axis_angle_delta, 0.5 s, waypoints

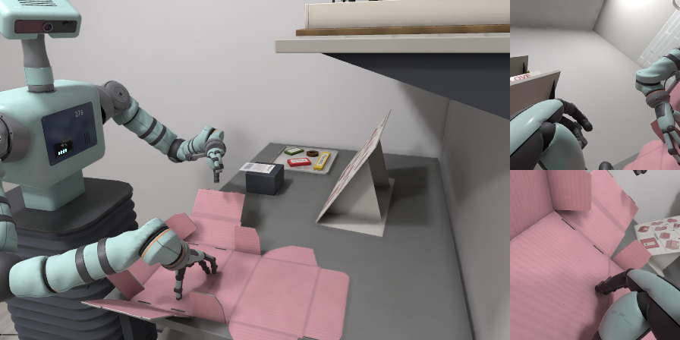R 504 -171 11, 1 1 -100, 34 94 1, 81, tips 13 -11 102, 18 89 104, 4 97 103. L 491 45 180, 36 -63 -68, -34 59 -73, 28, tips 13 -11 90, 13 -67 91, 5 -37 63. Base. Camera 842 -782 578, -26 88 -39, 96 27 -3

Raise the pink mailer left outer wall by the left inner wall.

right position: -0.1 -0.2 -1.1; rotation: -0.67 0.73 -0.09 1.0; gripper: 7.3; thumb: 0.1 0.6 0.1; index: 0.1 0.0 0.0; middle: -0.1 -2.5 0.4
left position: 0.1 -0.1 -0.1; rotation: 0.98 0.17 -0.06 0.1; gripper: 2.8; thumb: 0.0 0.0 0.0; index: 0.0 0.1 0.0; middle: 0.0 0.0 0.0
base: 0.0 0.0 0.0
